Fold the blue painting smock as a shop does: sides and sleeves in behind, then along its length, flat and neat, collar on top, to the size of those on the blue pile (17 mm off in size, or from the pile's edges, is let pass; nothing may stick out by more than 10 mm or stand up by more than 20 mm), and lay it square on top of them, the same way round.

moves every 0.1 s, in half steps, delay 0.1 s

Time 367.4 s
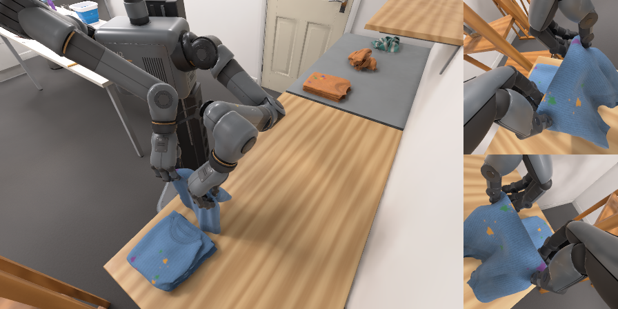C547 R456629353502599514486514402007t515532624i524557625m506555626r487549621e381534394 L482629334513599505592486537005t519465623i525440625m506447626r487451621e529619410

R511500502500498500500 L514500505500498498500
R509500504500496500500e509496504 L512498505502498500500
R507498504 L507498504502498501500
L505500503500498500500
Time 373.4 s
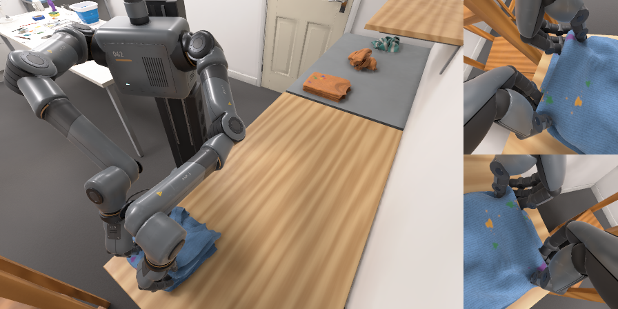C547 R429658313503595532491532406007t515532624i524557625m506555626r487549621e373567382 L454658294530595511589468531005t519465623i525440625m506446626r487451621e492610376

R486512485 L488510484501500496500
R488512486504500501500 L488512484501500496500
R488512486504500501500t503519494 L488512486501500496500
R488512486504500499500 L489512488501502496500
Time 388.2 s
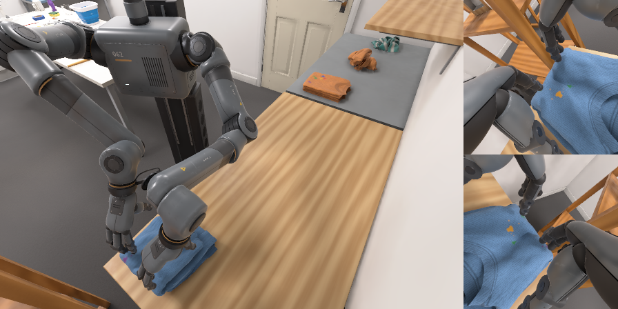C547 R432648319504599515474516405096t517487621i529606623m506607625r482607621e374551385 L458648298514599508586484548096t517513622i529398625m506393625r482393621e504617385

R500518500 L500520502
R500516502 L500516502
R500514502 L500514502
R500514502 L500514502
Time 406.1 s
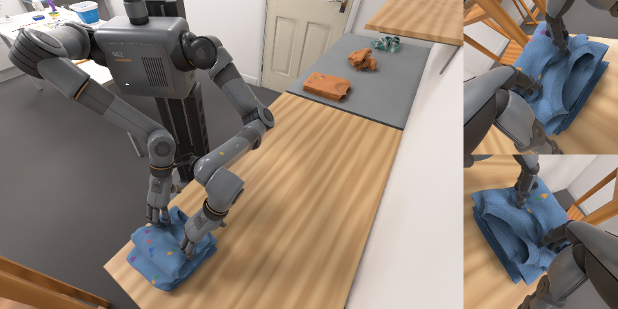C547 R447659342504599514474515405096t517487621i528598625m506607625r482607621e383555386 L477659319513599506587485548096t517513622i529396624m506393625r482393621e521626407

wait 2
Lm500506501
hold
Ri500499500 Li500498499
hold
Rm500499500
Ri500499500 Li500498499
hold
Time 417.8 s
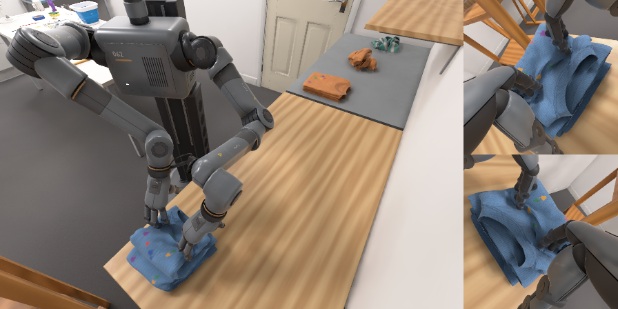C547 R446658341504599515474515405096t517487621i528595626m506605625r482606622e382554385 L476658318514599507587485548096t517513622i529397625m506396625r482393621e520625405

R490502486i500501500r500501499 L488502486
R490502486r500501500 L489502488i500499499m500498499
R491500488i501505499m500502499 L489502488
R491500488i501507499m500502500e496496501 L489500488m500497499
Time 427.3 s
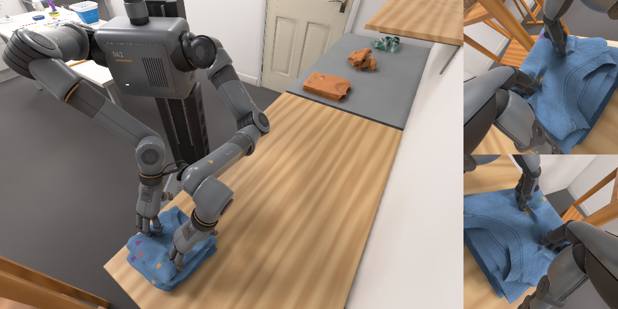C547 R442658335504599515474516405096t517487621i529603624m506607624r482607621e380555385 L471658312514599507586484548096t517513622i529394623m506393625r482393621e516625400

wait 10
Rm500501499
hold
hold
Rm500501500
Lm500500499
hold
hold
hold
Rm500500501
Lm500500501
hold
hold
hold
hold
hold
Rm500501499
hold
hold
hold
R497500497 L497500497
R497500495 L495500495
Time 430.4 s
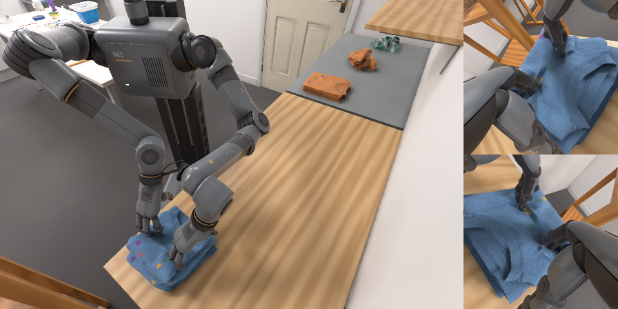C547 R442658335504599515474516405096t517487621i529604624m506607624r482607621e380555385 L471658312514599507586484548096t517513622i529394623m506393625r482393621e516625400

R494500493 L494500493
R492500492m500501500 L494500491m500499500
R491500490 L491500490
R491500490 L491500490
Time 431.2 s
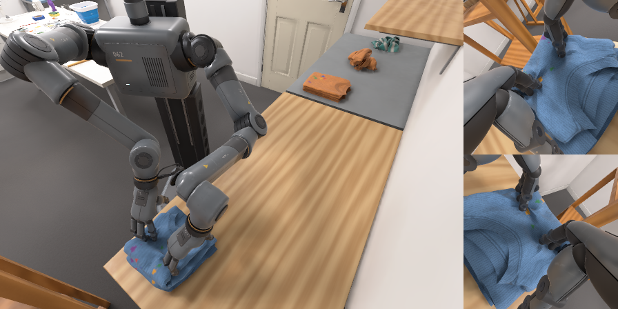C547 R439658331504599515474516405096t517487621i529604624m506607624r482607621e376557384 L468658308514599508586484548096t517513622i529394623m506393625r482393621e512623396

L497500497m500499499
Rm500500501
hold
hold
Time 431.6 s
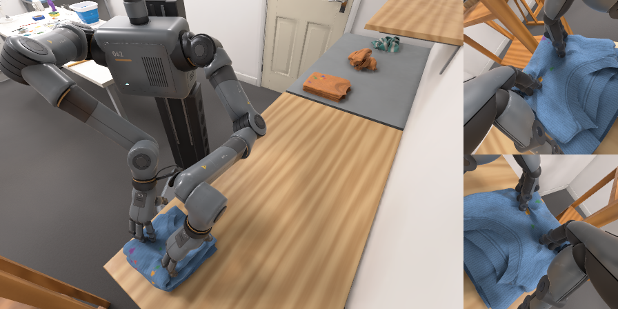C547 R439658331504599515474516405096t517487621i529604624m506607625r482607621e375557384 L467658308514599508587484548096t517513622i529394623m506393624r482393621e512623396

L500500500m500499500
hold
hold
Rm500501499
hold
hold
Lm500499501
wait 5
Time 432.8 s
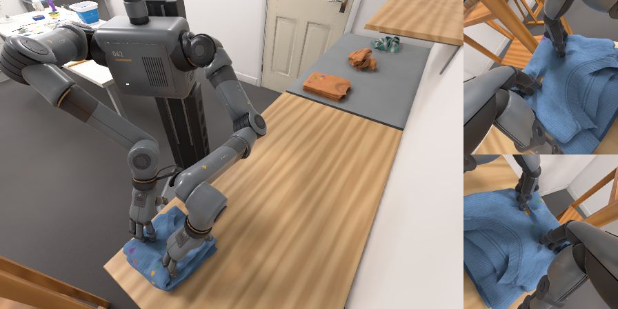C547 R439658331504599515474516405096t517487621i529604624m506607625r482607621e375557384 L467658308514599508587484548096t517513622i529394623m506393624r482393621e512623396

Lm500500499
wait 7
Rm500500501
Rm500500501
Rm500499500
Rm500500499
hold
hold
hold
hold
Rm500501500
hold
hold
Lm500499501
hold
hold
hold
hold
Lm500499499
hold
hold
hold
hold
Rm500500501
hold
hold
hold
Lm500500499
hold
Rm500501499
Lm500499500
hold
Lm500500501
Lm500500501
hold
hold
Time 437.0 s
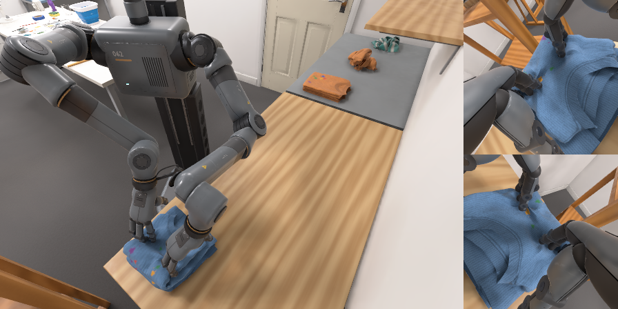C547 R439658331504599515474516405096t517487621i529604624m506607624r482607621e375557384 L467658308514599508587484548096t517513622i529394623m506393624r482393621e512623396

hold
hold
hold
hold
hold
hold
hold
hold
hold
hold
hold
Lm500499499
hold
hold
hold
hold
hold
Lm500499500
hold
Lm500500501
hold
hold
hold
hold
hold
hold
hold
hold
Lm500499499
hold
Rm500500501
hold
hold
hold
Rm500500499
hold
hold
hold
hold
Rm500501500 Lm500500501
hold
hold
hold
hold
hold
hold
Lm500499499
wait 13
R500488500 L500488502
R502474501 L502474501
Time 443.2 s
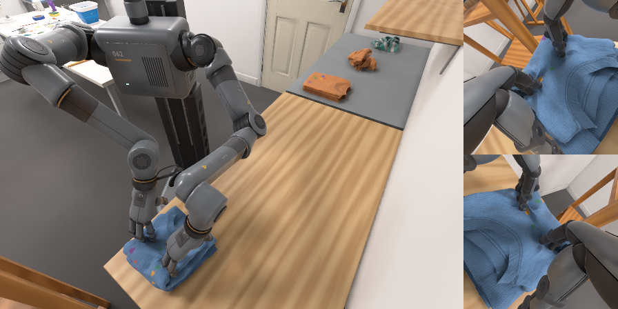C547 R439658331504599515474516405096t517487621i529604624m506607625r482607621e375557384 L467658308514599508587484548096t517513622i529394623m506393624r482393621e512623396

R503470505 L505470505
R507474513 L509474512
R513478521 L517480521m500501500
R522482530 L525482527
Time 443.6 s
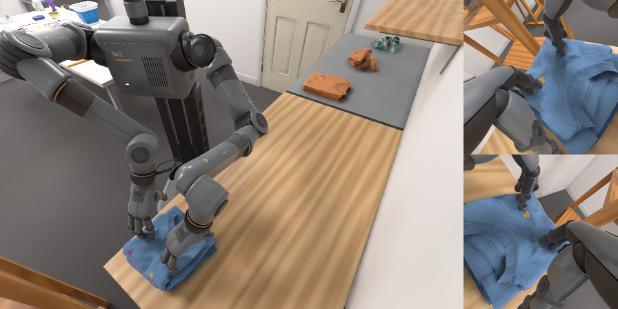C547 R440652332504599515474516405096t517487621i529604624m506607624r482607621e374554384 L469652309514599507587484548096t517513622i529394623m506392624r482393621e514622396

R525490535 L528488530
R523496538 L528496530
R521502534e515492505 L528504530
R519508528e517496504 L523510527
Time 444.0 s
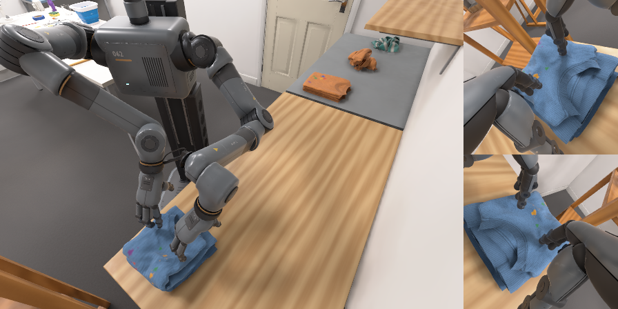C547 R445650339504599515474516405096t517487621i529604624m506607624r482607621e376552385 L474650316514599507586484548096t517513622i529394623m506393624r482393621e519622402

R516512525 L518512522
R513514521 L515512519
R507510513 L509508510
hold
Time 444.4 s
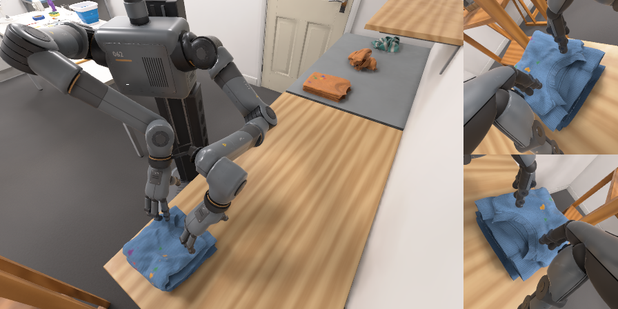C547 R448652345504599515474516405096t517487621i529604624m506607624r482607621e380552386 L479652321514599507587484548096t517513622i529394623m506393624r482393621e523624408

hold
hold
hold
hold
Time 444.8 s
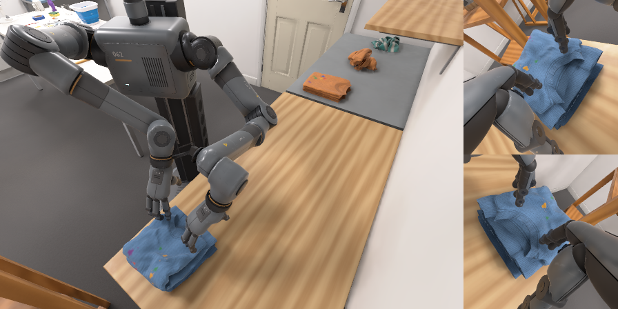C547 R449653345504599515474516405096t517487621i529604624m506607624r482607621e380552386 L479653321514599508586484548096t517513622i529394623m506393624r482393621e523624408

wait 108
R500508500 L500508500
R500516500 L500518500
R500522500 L498524500
R500524498 L498524500
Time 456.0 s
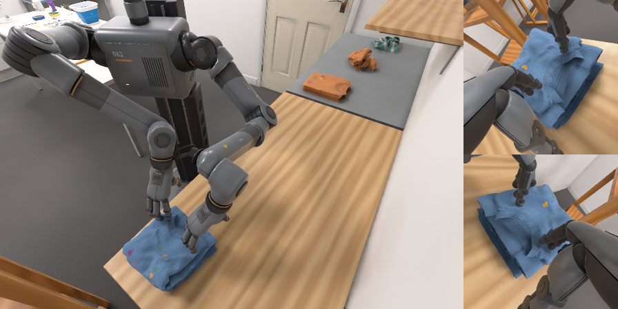C547 R449655345504599515474516405096t517487621i529604624m506607624r482607621e380553385 L479655321514599508586484548096t517513622i529394623m506393624r482393621e523625408

R498524499 L500522500
R498520500 L500520502
R501510504 L500512502
R503504505 L503504503
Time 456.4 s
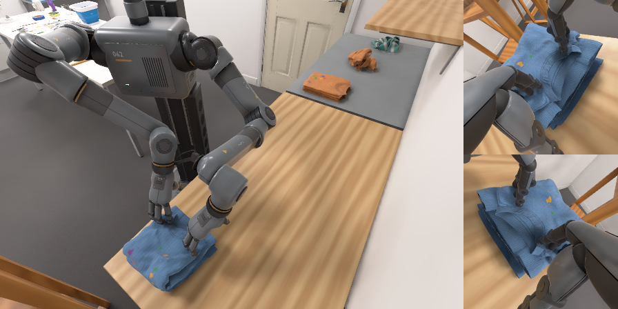C547 R448660345504599515474516405096t517487621i529604624m506607624r482607621e381557385 L479660321514599508586484548096t517513622i529394623m506393624r482393621e522626409

R506502507m500499500 L503500505
R506500507 L503500505m500500501
R506500507 L503500505
R506502507 L503502505
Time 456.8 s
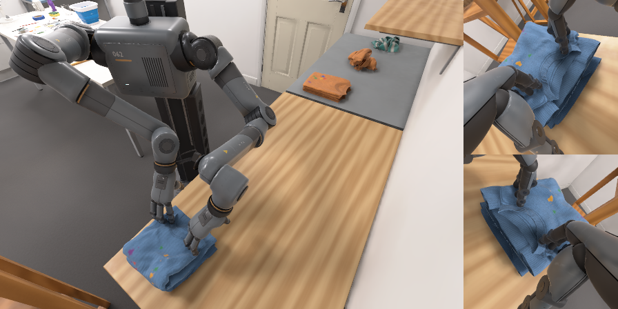C547 R449660346504599515474516405096t517487621i529604624m506607624r482607621e382557385 L480660322514599507586484548096t517513622i529394623m506392624r482393621e523626411

R506502509 L503502505
R506500509e505494503 L505500505
R506500507e505494503 L505500505
R505502505e504500501 Lm500502500
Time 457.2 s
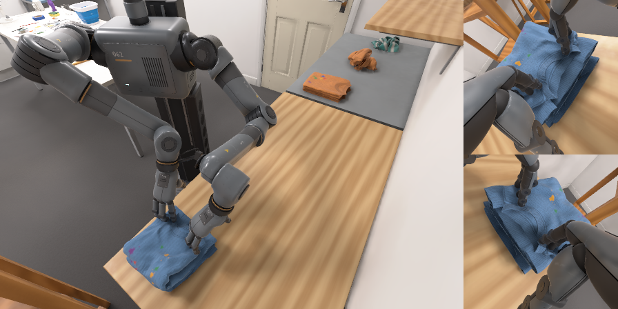C547 R451660348504599515474516405096t517487621i529604624m506607624r482607621e383557385 L481660323514599507586484548096t517513622i529394623m506392625r482393621e523626412

Rm500499501e502498501 L500502502
Lm500502500
L500500500
hold
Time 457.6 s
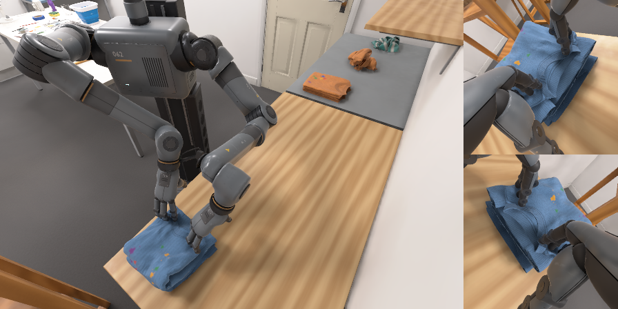C547 R451661348504599515474516405096t517487621i529604624m506607625r482607621e384557385 L481660324514599507587484548096t517513622i529394623m506393625r482393621e523626412

hold
hold
hold
Rm500499500
hold
hold
hold
hold
hold
Rm500499499
hold
hold
hold
hold
Rm500499501
hold
Rm500500501
hold
hold
hold
hold
hold
hold
hold
hold
hold
hold
hold
hold
hold
hold
hold
Lm500501500
hold
hold
Rm500500499 Lm500500501
hold
hold
Lm500501500
hold
Rm500500501
hold
Lm500501499
hold
hold
hold
Lm500500501
hold
hold
hold
Lm500501500
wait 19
Lm500501501
hold
hold
Rm500500499 Lm500501500
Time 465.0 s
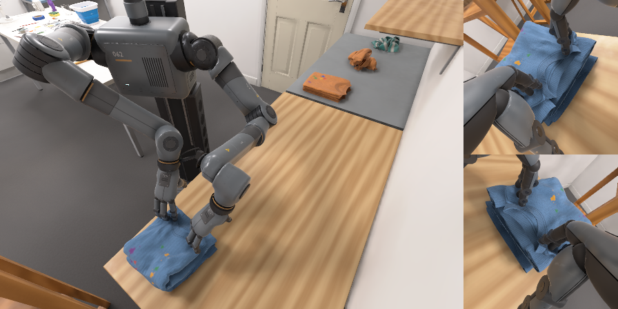C547 R451661348504599515474516405096t517487621i529604624m506607624r482607621e384557385 L481660323514599507587484548096t517513622i529394623m506393625r482393621e523626412

hold
hold
hold
hold
Rm500500501
hold
hold
Lm500501500
hold
hold
hold
hold
hold
Lm500500499
hold
hold
hold
Lm500501501
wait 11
Lm500501501
hold
hold
hold
Lm500501500
hold
hold
hold
Rm500501500
Lm500501500
hold
R500502502
R500504502
R501504504 Lm500500499
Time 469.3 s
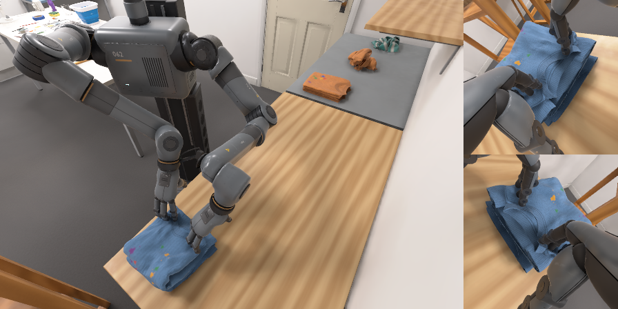C547 R451661349504599515474516405096t517487621i529604624m506608625r482607621e384557385 L481660324514599507587484548096t517513622i529394623m506393625r482393621e523626412

R503504503
R505504505i500502499m500499500
R506502507
R506502509m500498500 Lm500501501
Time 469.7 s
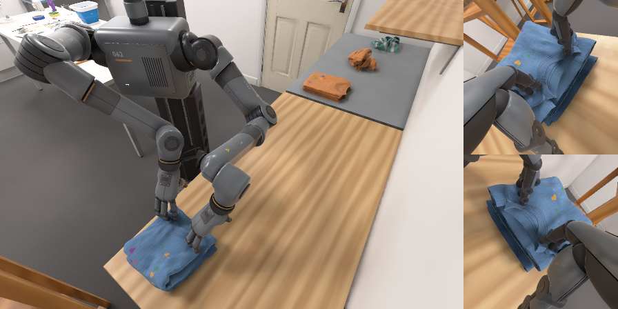C547 R452661349504599515474515405096t517487621i529604624m506609624r482607621e385557385 L481660324514599507586484548096t517513622i529394623m506393624r482393621e523626412

R506502507i500504499m500497501
R503502505
hold
Ri500502499
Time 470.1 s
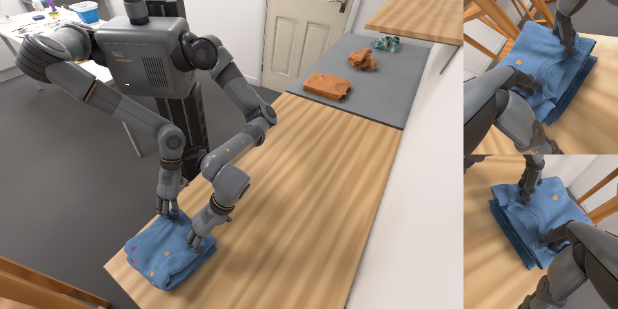C547 R453661350504599515474515405096t517487621i529607623m506609624r482607621e385557385 L481660324514599507587484548096t517513622i529394623m506393625r482393621e523626412

Ri500499500m500496500
Rm500495501
Ri500499501
hold
Rm500496501
hold
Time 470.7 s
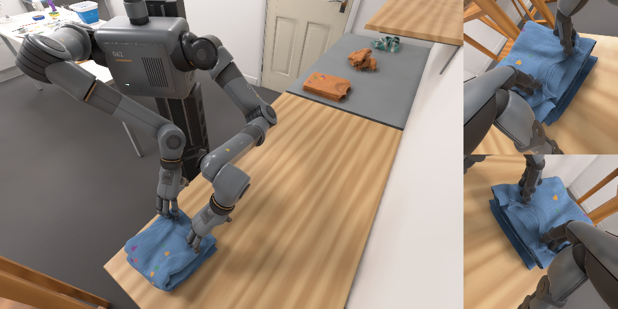C547 R453661350504599515474515405096t517487621i529607623m506608624r482607621e385557385 L481660324514599507587484548096t517513622i529394623m506393625r482393621e523626412

hold
hold
hold
hold
hold
hold
hold
hold
hold
hold
hold
Rm500496501
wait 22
Rm500497500
hold
hold
hold
Rm500497501
hold
hold
Ri500499500
hold
hold
hold
hold
Lm500500501
hold
hold
Ri500499500
Ri500497500
Ri500496501 Lm500501499
Ri500495501
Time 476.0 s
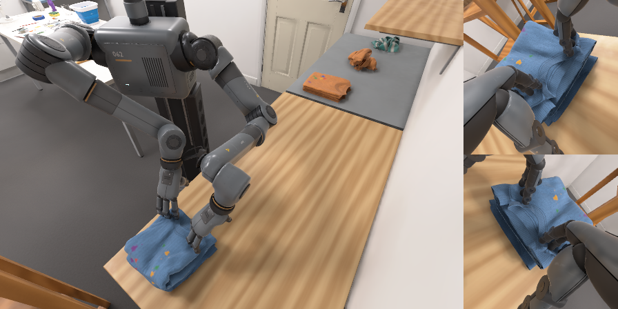C547 R453661350504599515474515405096t517487621i529604623m506607624r482607621e385557385 L481660324514599507587484548096t517513622i529394623m506393625r482393621e523626412

Ri499495502
Ri499493502
Ri499493502m500498501
hold
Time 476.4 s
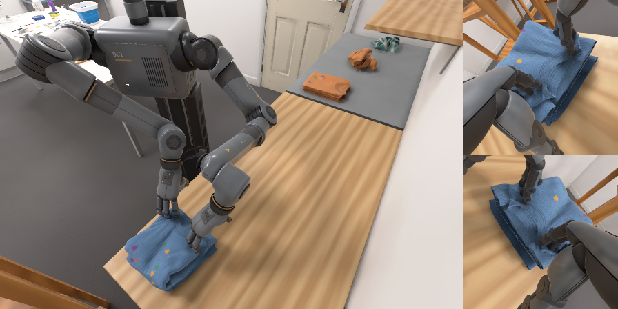C547 R453661350504599515474515405096t517487621i528599625m506607625r482607621e385557385 L481660324514599507587484548096t517513622i529394623m506393624r482393621e523626412

Ri500496501
Ri500497501
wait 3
Lm500500501
Ri500499500
hold
Ri500500499
Lm500501500
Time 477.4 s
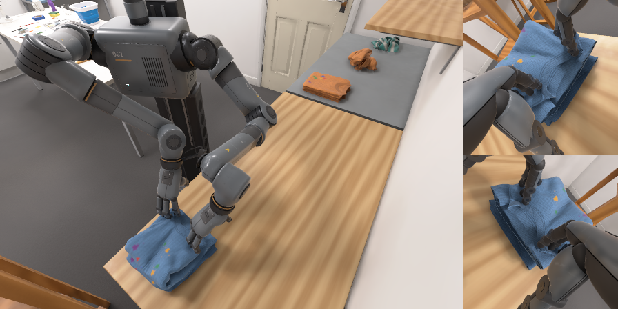C547 R453661350504599515474515405096t517487621i528596626m506607625r482607621e385557385 L481660324514599507587484548096t517513622i529394623m506393625r482393621e523626412

Rm500499500
Ri500497501
Ri500496502
hold
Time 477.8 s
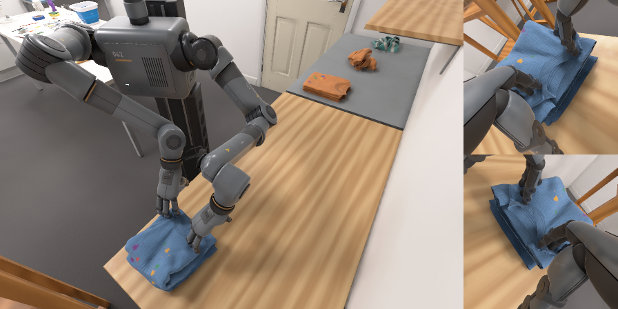C547 R453661350504599515474515405096t517487621i528596626m506607625r482607621e385557385 L481660324514599507587484548096t517513622i529394623m506393625r482393621e523626412

Ri500498500
Ri500499500
Ri500500499 Lm500500499
hold
hold
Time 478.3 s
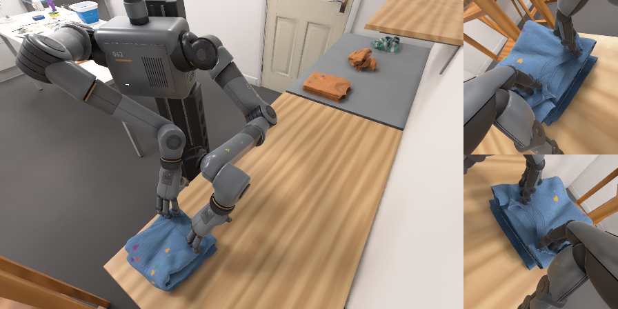C547 R453661350504599515474515405096t517487621i528596625m506607625r482607621e385557385 L481660324514599507587484548096t517513622i529394623m506393624r482393621e523626412

hold
Ri500499501
Ri500498501 Lm500501501
Ri500497501
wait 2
